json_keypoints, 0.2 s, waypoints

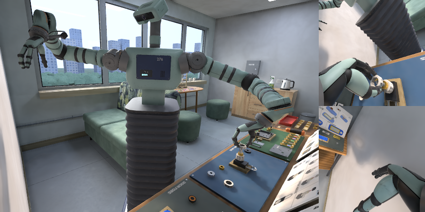R 358 -430 399, 0 0 -100, 100 0 0, 81, tips 13 -10 103, 18 89 104, 3 90 105. L 355 401 105, 0 0 -100, 18 98 0, 25, tips 13 -21 104, 20 -58 105, 4 -58 105. Base. Camera 989 58 421, -97 -2 -25, -3 100 4
{"right": {"points": [358.4, -430.7, 518.9, 308.2, -430.5, 398.9, 408.8, -430.5, 398.9], "thumb": [12.6, -10.3, 103.3], "index": [17.8, 89.0, 104.3], "middle": [3.4, 89.6, 105.3]}, "left": {"points": [356.0, 401.0, 225.1, 359.6, 423.1, 105.1, 351.3, 379.1, 105.1], "thumb": [12.6, -20.9, 104.1], "index": [20.4, -58.1, 105.3], "middle": [4.5, -58.3, 104.9]}, "base": [0.0, 0.0, 0.000]}

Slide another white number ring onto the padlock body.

{"right": {"points": [358.4, -431.1, 519.1, 308.1, -430.7, 399.1, 408.7, -430.7, 399.1]}, "left": {"points": [356.0, 400.6, 204.5, 358.2, 415.6, 84.6, 352.8, 386.2, 84.5], "thumb": [13.8, -36.2, 99.8], "index": [19.1, -49.7, 103.3], "middle": [4.7, -51.7, 102.4]}}
